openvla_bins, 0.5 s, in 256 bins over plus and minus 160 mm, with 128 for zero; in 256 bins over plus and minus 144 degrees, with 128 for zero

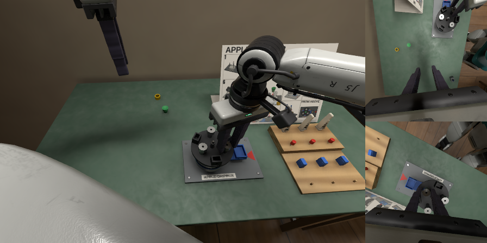R 128 68 459, 0 65 76, -93 27 -23, 33. L -149 -140 393, 0 65 76, 25 73 -63, 39. Base. Camera 512, 0 -66 -76

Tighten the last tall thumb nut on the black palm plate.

128 128 128 128 129 129 0 128 128 128 128 128 128 77 128 128 128
